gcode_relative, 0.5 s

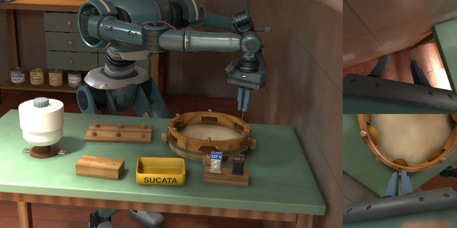R 610 -46 114, -1 -3 -100, -98 -20 1, 10. L 418 298 142, 47 8 -88, 19 -98 1, 55. Base. Camera 1456 -1189 612, -67 65 -35, 69 73 3

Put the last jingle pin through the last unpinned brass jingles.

T1 G91 G1 X-0.2 Y0.0 Z-6.2 A0.0 B0.0 C0.0 S0.3
